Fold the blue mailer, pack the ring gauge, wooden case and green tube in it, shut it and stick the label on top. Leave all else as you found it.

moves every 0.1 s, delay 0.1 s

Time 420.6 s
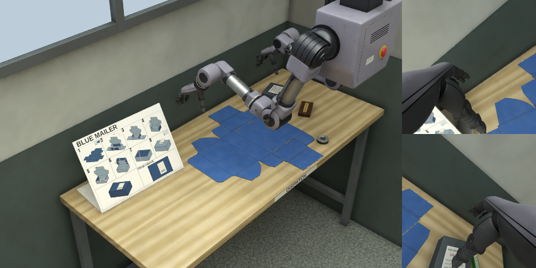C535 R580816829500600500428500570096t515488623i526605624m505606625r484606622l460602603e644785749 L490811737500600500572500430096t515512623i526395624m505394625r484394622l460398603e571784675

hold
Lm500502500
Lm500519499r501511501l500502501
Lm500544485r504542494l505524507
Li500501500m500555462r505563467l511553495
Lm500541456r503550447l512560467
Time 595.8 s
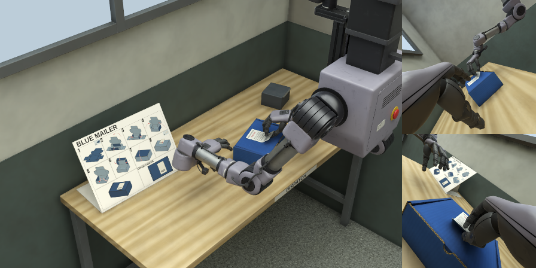C535 R572841724468595505407468516018t515529624i522563624m505561624r488559621l469562610e664803660 L518834673540581542443558442090t515506624i525401625m505401625r485401621l462406607e544793592

R492501500498500480500t501483499i501510501m500513501r499510500
R492502501498500480500t501482498i501509501m500512501r499509500l498509500
R493502501498500483500t500482498i501510500m500512500r499510500l498511500
R496501500498500488500t500480498i501511500m500511500r499512500l498510500
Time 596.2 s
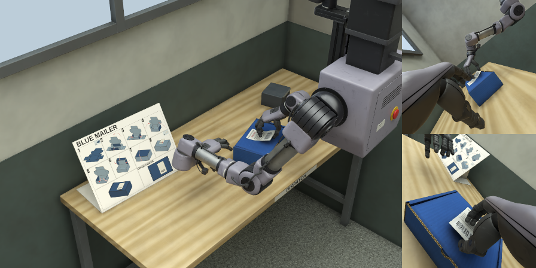C535 R570842724495600500402495517053t516508622i523576625m505577625r487573622l466575610e646803660 L518834673540581542443558442090t515506624i525401625m505401625r485401621l462406607e544793592

R499501499499500492500t499494501i501511500m500511500r499513500l497512499
R501502499499500494500t499499502i501511500m500511500r499514500l498510499
R502501499500499496500t500501502i501510500m500512500r499512500l498509498
R503501499500499497500t500500501m500512500
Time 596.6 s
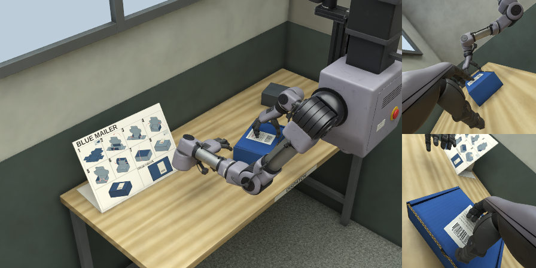C535 R570842724504600499402504517071t515501624i524588625m505586625r486588622l463589609e642802660 L518834673540581542443558442090t515506624i525401625m505401625r485401621l462406607e544793592

R502502499499500498500i501506500m500511500l499503499
R502502499l500500501
R503502499500500499500i500503500m500507501l500499500
R504502499i500501500m500507501l500501500
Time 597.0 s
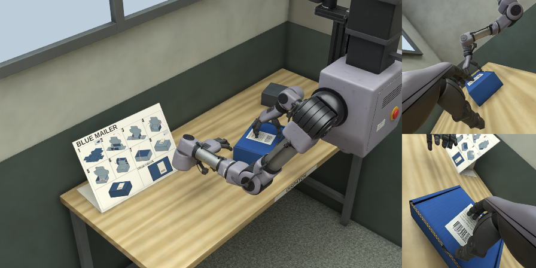C535 R571842724506600499402506517080t515500624i525595625m505595624r485593622l463590609e642802660 L518834673540581542443558442090t515506624i525401625m505401625r485401621l462406607e544793592

R503502499500500498500i500499500
R503501500499500495500i500498500m500504501l499504499
R502500500498500492500i500498500m500502501
R501498500498500490500m500500501
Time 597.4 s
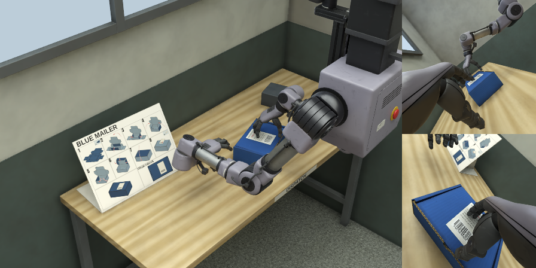C535 R572841724512599498402512517081t515500624i525594625m505599625r485593622l462592608e639802661 L518834673540581542443558442090t515506624i525401625m505401625r485401621l462406607e544793592

R502496500499500491500m500499501
R504492499499500498500m500497501
R504490499500501504500m500496500
R501494500501502506500m500496499
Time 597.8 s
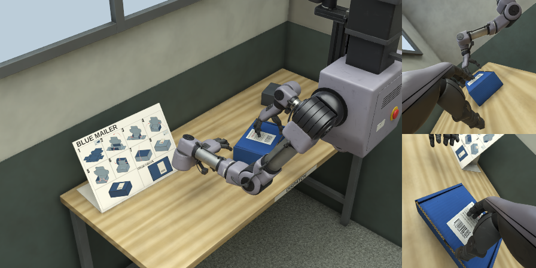C535 R574838723515599497403516517080t515500624i525593625m505597626r485593622l462593608e638802661 L518834673540581542443558442090t515506624i525401625m505401625r485401621l462406607e544793592

R496499501501504506500m500497499
R492502502501507505500m500498500
R488503503501510505500
R483504502501512505500
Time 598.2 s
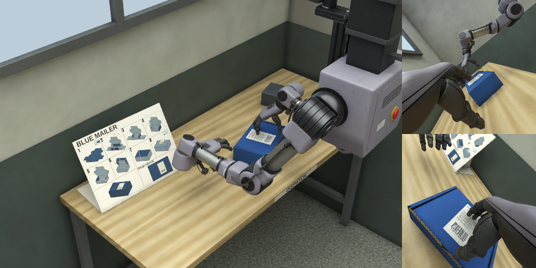C535 R570838724507600498404507527078t515500624i525593625m505594625r485593622l462593608e639802659 L518834673540581542443558442090t515506624i525401625m505401625r485401621l462406607e544793592

R484504501501510504500
R491502501501505502500
hold
hold
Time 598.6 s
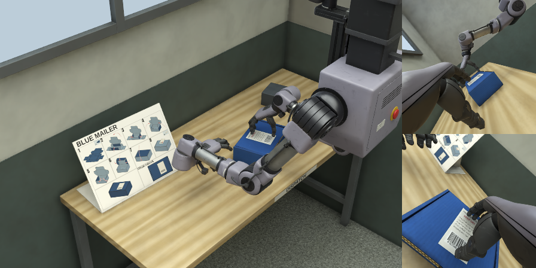C535 R566839725503600498407504536078t515500624i525593625m505594626r485593622l462593608e636802656 L518834673540581542443558442090t515506624i525401625m505401625r485401621l462406607e544793592

hold
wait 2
R500501501
R500501501500501500500
hold
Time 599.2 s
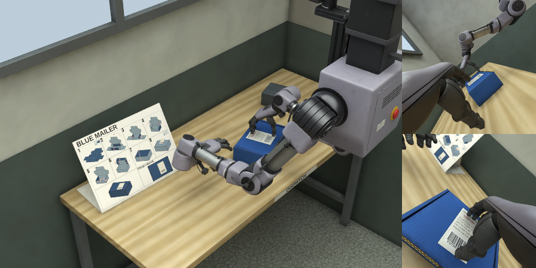C535 R566839725503600498407504536078t515500624i525593625m505593626r485593622l462593608e636802656 L518834673540581542443558442090t515506624i525401625m505401625r485401621l462406607e544793592

hold
R499505500501500501500t500503500i500498500m500499500r500499500l501494502
R498509501501500502500t500506500i500495500m500495500r500496500l502490502
R497510500501500503500t500509500i499492500m500492500r501492500l503488501
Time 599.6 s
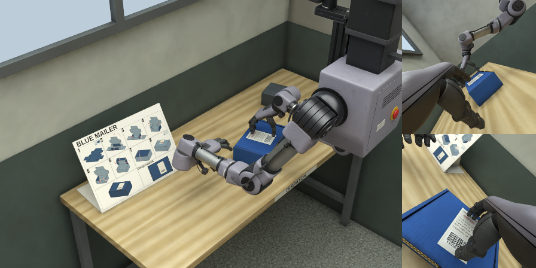C535 R566841725502600499407502537076t515502624i525592625m505593626r485593622l463590609e636802656 L518834673540581542443558442090t515506624i525401625m505401625r485401621l462406607e544793592

R498507500t500511500i499490500m500490500r501490500l502489500
R499505499t500511500i499489500m500489500r501489500l502491500
Rt500511500i499489500m500488500r501489500l501496500
Rt500508500i500495500m500488500r501494500l501497500
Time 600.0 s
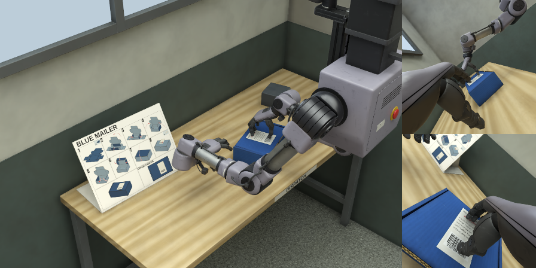C535 R564842726499600501407499537052t515514624i523580625m505583625r486581622l466575610e637802656 L518834673540581542443558442090t515506624i525401625m505401625r485401621l462406607e544793592

Rt500502500i500495500m500495500r500495500
Rt500502500i500495500m500496500r500496500
Rt500502500
hold
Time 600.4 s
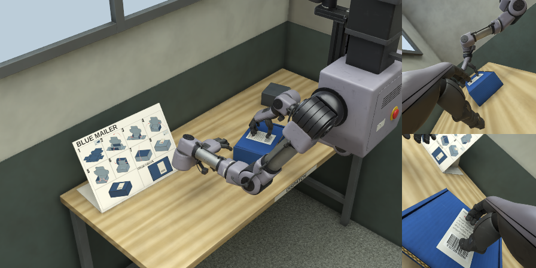C535 R564842726499600500407499537042t515520624i523578626m505574625r487573622l466574609e637802656 L518834673540581542443558442090t515506624i525401625m505401625r485401621l462406607e544793592

Rt500502500i500497500
Rt500510498i499493499m500497499
Rt501518496i499488498m500495499
Rt501518496i499487498m500494499
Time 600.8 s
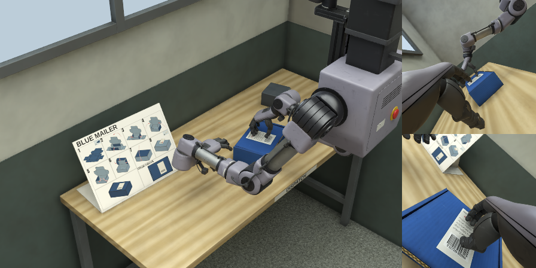C535 R564842726499600500407499537032t515526623i523575625m505571625r487572622l466574609e637802656 L518834673540581542443558442090t515506624i525401625m505401625r485401621l462406607e544793592

Rt500491502i500499501m500502501
Rt499485503i500504501
R502503499i501506502
Ri501506501m500504501
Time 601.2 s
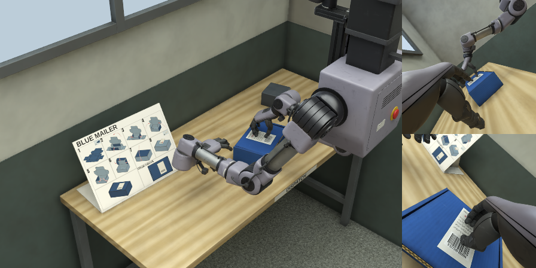C535 R564842726499600500407499537030t515524624i522569625m505570625r487572622l466574609e637802656 L518834673540581542443558442090t515506624i525401625m505401625r485401621l462406607e544793592

Ri501507501
R501501499t500499500i501508501m500504501r500501500
R503489499t500495500i501512501m500508501r500504500l499503500
R505475498500499500500t500492500i501514500m500512500r499508500l499507500
R511467502500495502500t500490500r499510500l498509500
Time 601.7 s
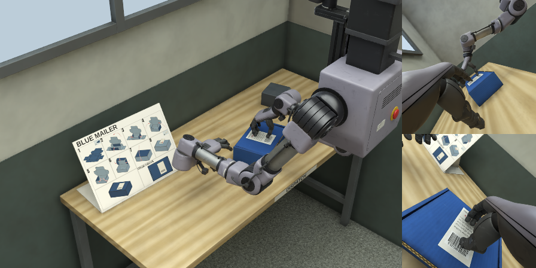C535 R565841725500600500407500537040t515521624i523576626m505575626r487574622l466574609e637802656 L518834673540581542443558442090t515506624i525401625m505401625r485401621l462406607e544793592

R518468505500490503500t500489500i501507499m500509499r499511500l498510500
R522472509501487504500t500490500i500505500m500507500r499510500l498509499
R522477511501485505500
R521481511501485505500r500503500
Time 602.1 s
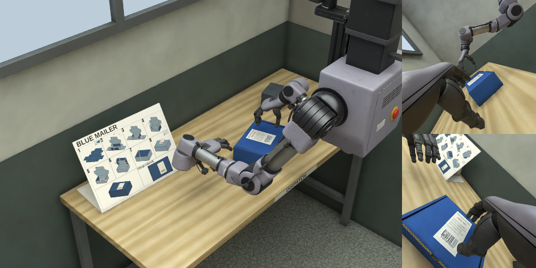C535 R573826727494600501403494522067t515507624i524588625m505588625r486588622l463588609e650803666 L518834673540581542443558442090t515506624i525401625m505401625r485401621l462406607e544793592

R520483511500485505500
R520484511499485506500
R519486512499486505500
R516489510499488504500
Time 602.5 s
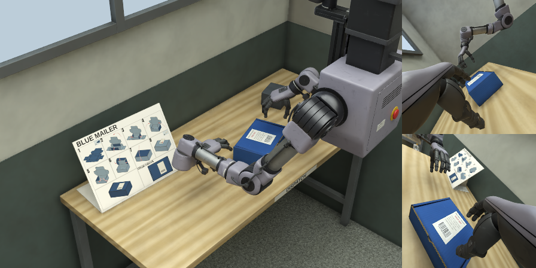C535 R581819732487599500401487500070t515505624i524589625m505589625r485590622l463589609e669797683 L518834673540581542443558442090t515506624i525401625m505401625r485401621l462406607e544793592

R511492507499491504500
R506496504
hold
R500500500500500500500
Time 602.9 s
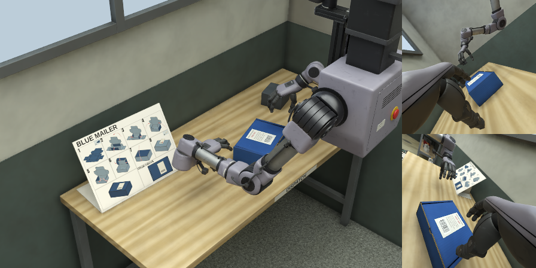C535 R585816734483598498402483489070t515505624i524589625m505589625r485590622l463589609e677792690 L518834673540581542443558442090t515506624i525401625m505401625r485401621l462406607e544793592

hold
hold
hold
hold
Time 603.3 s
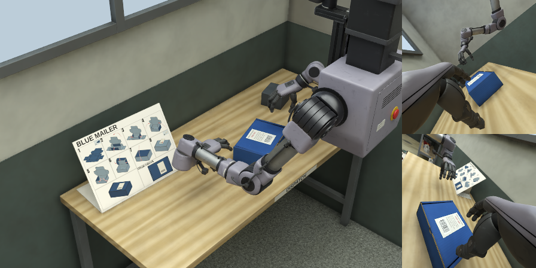C535 R585816734483598498402483489070t515505624i524589625m505589625r485590622l463589609e677792690 L518834673540581542443558442090t515506624i525401625m505401625r485401621l462406607e544793592

hold
hold
hold
hold
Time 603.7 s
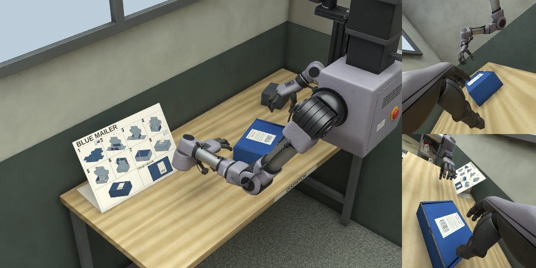C535 R585816734483598498402483489070t515505624i524589625m505589625r485590622l463589609e677792690 L518834673540581542443558442090t515506624i525401625m505401625r485401621l462406607e544793592

hold
hold
hold
hold
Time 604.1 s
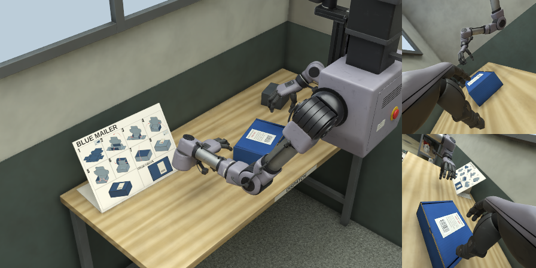C535 R585816734483598498402483489070t515505624i524589625m505589625r485590622l463589609e677792690 L518834673540581542443558442090t515506624i525401625m505401625r485401621l462406607e544793592

done
